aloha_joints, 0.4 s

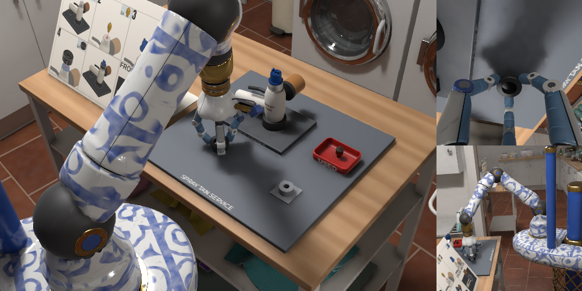R joints -13 44 39 105 -38 45 -120, 399 308 888, 0 0 -100, -98 -21 0, 38, tips 0 -27 146, 24 13 146, -24 14 146. Torso joints 570. Base. Camera 88 -527 1699, 25 69 -68, 92 -39 -5
[-0.231, 0.774, 0.672, 1.835, -0.671, 0.779, -2.090, 0.27, 0.000, -0.027, 0.146, 0.024, 0.013, 0.146, -0.024, 0.014, 0.146, 0.570, 0.000, 0.000, 0.000]

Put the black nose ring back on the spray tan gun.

[-0.143, 0.673, 0.793, 1.775, -0.583, 0.946, -2.260, 0.17, 0.000, -0.018, 0.143, 0.011, 0.006, 0.141, -0.012, 0.007, 0.141, 0.570, 0.000, 0.000, 0.000]
